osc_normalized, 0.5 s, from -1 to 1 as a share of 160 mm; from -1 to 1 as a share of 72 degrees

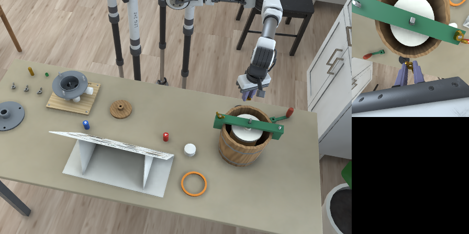R 737 27 244, 0 0 -100, -22 -98 0, 15. Base. Camera 1238 -642 1278, -45 31 -84, 51 86 4

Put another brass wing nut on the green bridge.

[0.713, 0.168, 0.087, -0.005, -0.001, 0.010, 0.84, 0.000, 0.000, 0.000]
